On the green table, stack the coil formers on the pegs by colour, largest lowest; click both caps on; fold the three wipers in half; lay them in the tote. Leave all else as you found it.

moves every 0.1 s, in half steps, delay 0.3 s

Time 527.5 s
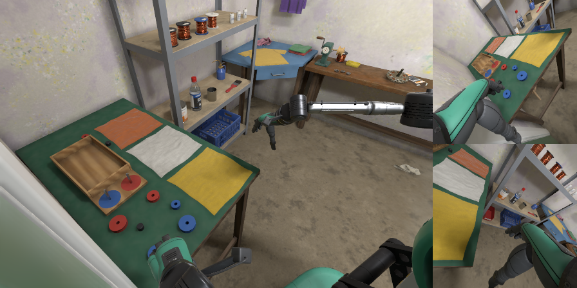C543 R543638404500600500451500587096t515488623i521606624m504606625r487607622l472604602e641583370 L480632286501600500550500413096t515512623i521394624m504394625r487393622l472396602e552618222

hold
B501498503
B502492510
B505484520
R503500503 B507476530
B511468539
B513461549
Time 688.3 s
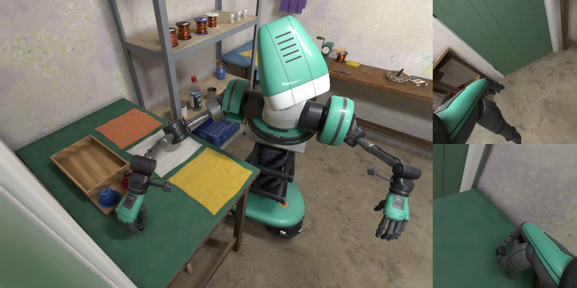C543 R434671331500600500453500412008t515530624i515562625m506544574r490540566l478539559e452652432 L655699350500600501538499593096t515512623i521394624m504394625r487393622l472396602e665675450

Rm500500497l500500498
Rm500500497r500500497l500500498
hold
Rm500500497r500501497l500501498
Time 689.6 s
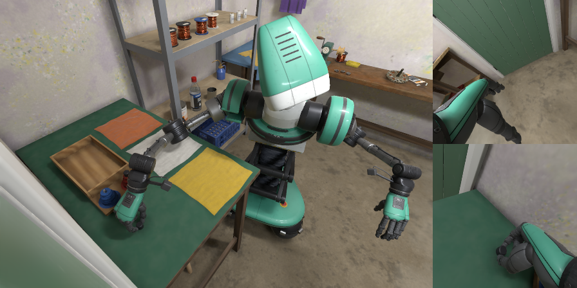C543 R433668331500600500453500412007t515531624i516562625m507544564r490541557l478541552e452651431 L655699350500600501538499593096t515512623i521394624m504394625r487393622l472396602e665675450

R454462534
R455464536
R455464536
R456466534
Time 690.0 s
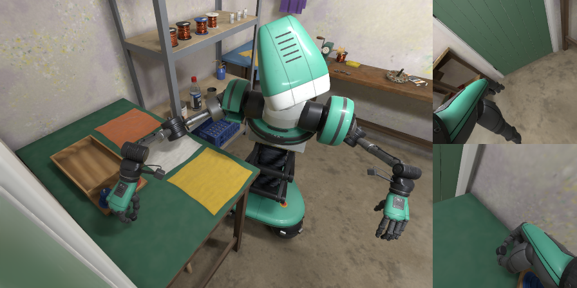C543 R428659335500600500454500411007t515531624i516562625m507545562r490542556l478542551e450648432 L655700350500600501538499593096t515512623i521394624m504394625r487393622l472396602e665675450

R452474536
R449484536
R447492539
R447496539
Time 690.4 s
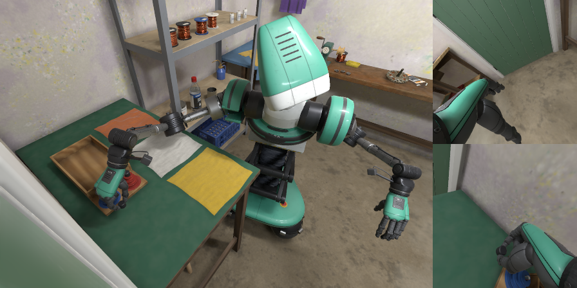C543 R419652342500600500454500411007t515531624i516562625m507545562r490542556l478542551e448644435 L655699350500600501538499593096t515512623i521394624m504394625r487393622l472396602e665675450

R446498541
R450498539
R458498532
R470498524
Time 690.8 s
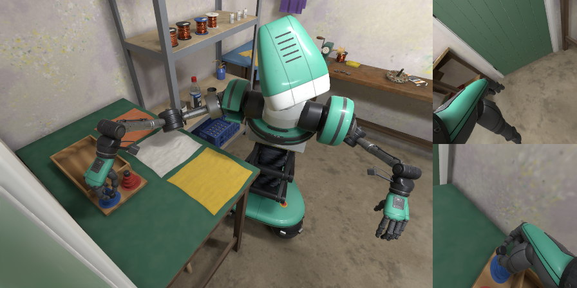C543 R408650349500600500454500411007t515531624i516562625m507545562r490542556l478542551e446642440 L655699350500600501538499593096t515512623i521394624m504394625r487393622l472396602e665675450

R484498513
hold
hold
hold
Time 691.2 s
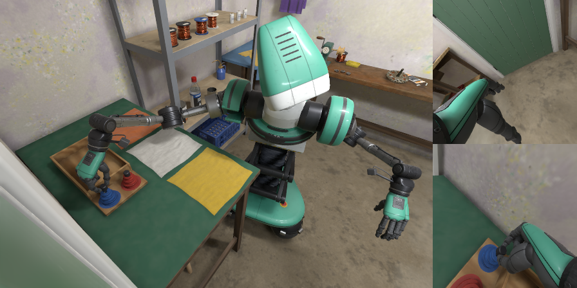C543 R400650356500600500454500411007t515531624i516562625m507545562r490542556l478542551e445641443 L655699350500600501538499593096t515512623i521394624m504394625r487393622l472396602e665675450

R500502500
R498506499
R497508497
R500508497
R501508498
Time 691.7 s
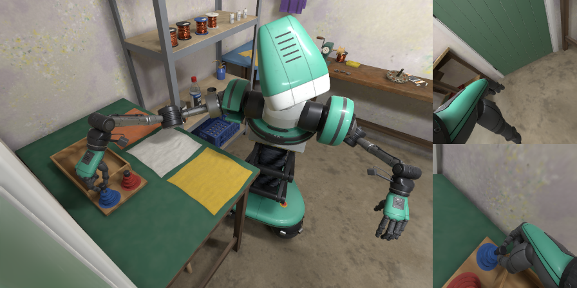C543 R399650357500600500454500411007t515531624i516562625m507545562r490542556l478542551e445641443 L655699350500600501538499593096t515512623i521394624m504394625r487393622l472396602e665675450

R502506501
R499504502
R499502502
R500502500
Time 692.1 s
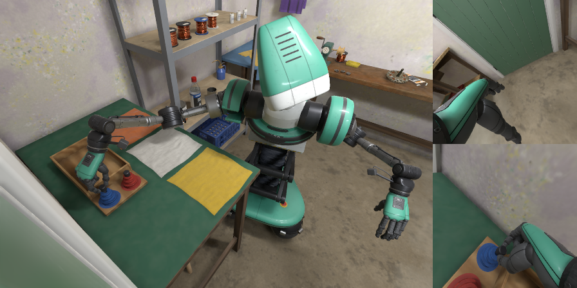C543 R399652356500600500454500411007t515531624i516562625m507545562r490542556l478542551e445642443 L655699350500600501538499593096t515512623i521394624m504394625r487393622l472396602e665675450

R502502501
R502504501
R500504500
hold
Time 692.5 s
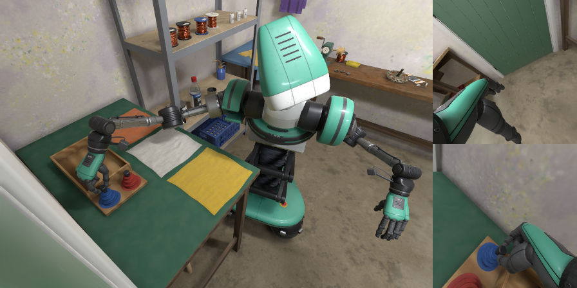C543 R399652356500600500454500411007t515531624i516562625m507545562r490542556l478542551e445642443 L655699350500600501538499593096t515512623i521394624m504394625r487393622l472396602e665675450

R500502500
R500504500
hold
R500504500
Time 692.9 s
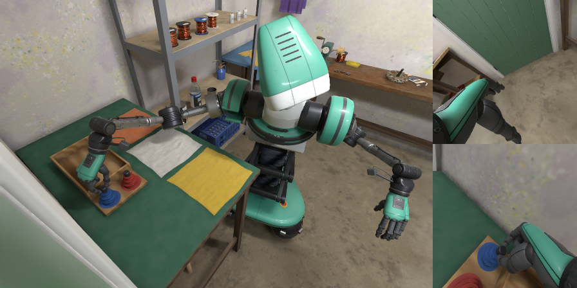C543 R399653356500600500454500411007t515531624i516562625m507545562r490542556l478542551e445643444 L655699350500600501538499593096t515512623i521394624m504394625r487393622l472396602e665675450

hold
R502504501e498496509
Rt503519494r500501499
R500502500
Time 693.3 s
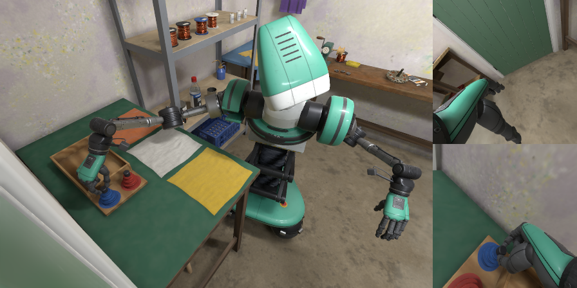C543 R399654356500600500454500411007t515531624i516562625m507545562r490542556l478542551e445643444 L655699350500600501538499593096t515512623i521394624m504394625r487393622l472396602e665675450

R500504500
hold
R500504500
R500500500
